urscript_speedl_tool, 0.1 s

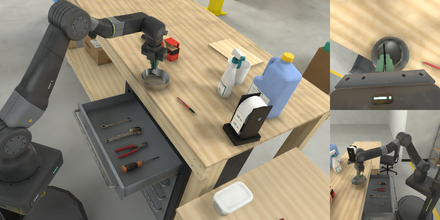R 55 724 1093, 11 97 23, 91 0 -42, 5. Camera 1097, 10 67 73, 99 -15 0

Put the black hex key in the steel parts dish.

speedl(in_tool([-0.018, 0.003, 0.061, 0.00, 0.00, 0.00]), a=5)
rq_move(255)
